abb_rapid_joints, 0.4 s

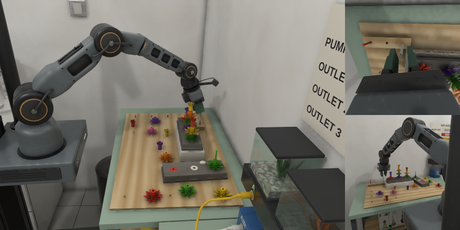R joints -19 47 73 -7 39 -164, 659 191 106, 35 4 -93, 13 -99 1, 24. Torso joints 521. Base. Camera 386 -848 613, 14 88 -45, 99 -14 3
MoveAbsJ [-19.0,47.3,73.1,-6.8,39.4,-164.1], vmax, fine, tool0;
g_MoveTo 23.9;
Set_torso [521.0];
Set_base [0.0,0.0,0.0];

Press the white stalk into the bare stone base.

MoveAbsJ [-19.0,47.2,73.1,-6.8,39.5,-164.1], vmax, fine, tool0;
g_MoveTo 0.0;
